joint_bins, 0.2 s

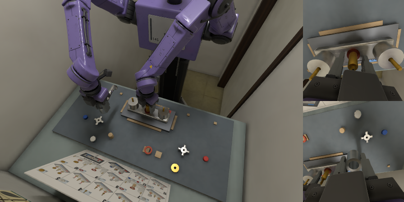R joints 135 11 31 83 -11 -75 51, 564 -135 183, 0 0 -100, 2 -100 0, 37. L joints 142 -11 30 103 -4 -46 36, 442 22 88, 0 0 -100, -32 -95 0, 46. Torso joints 766. Base. Camera 798 199 744, -50 -22 -83, -38 92 -2

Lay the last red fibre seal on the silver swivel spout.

127 128 128 127 128 128 128 78 137 135 131 127 134 114 129 124 128 128 128 128
